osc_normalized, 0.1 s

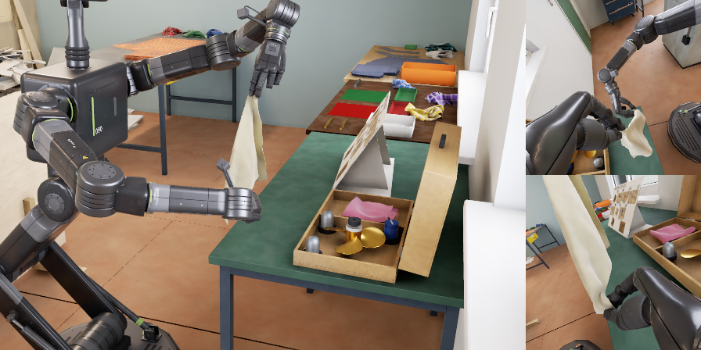R 480 -80 908, -66 47 -59, 58 82 0, 0, tips 14 37 125, 24 47 125, 8 48 126, -10 43 56, -22 42 51. L 509 45 1200, -25 10 -96, -17 97 15, 0, tips 15 -43 125, 26 -50 126, 8 -50 126, -10 -43 56, -22 -42 51. Base. Camera 930 -1431 1556, -24 90 -36, 96 27 2

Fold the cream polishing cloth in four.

[0.005, 0.012, -0.009, 0.001, 0.006, 0.001, 1.00, 0.000, 0.000, 0.000, 0.000, 0.000, 0.000, 0.000, 0.000, 0.000, 0.000, 0.000, 0.000, 0.000, 0.000, 0.000, 0.000, 0.000, 0.000, -0.014, -0.004, 0.000, 1.00, 0.000, 0.000, 0.000, 0.000, 0.000, 0.000, 0.000, 0.000, 0.000, 0.000, 0.000, 0.000, 0.000, 0.000, 0.000, 0.000, 0.000, 0.000]
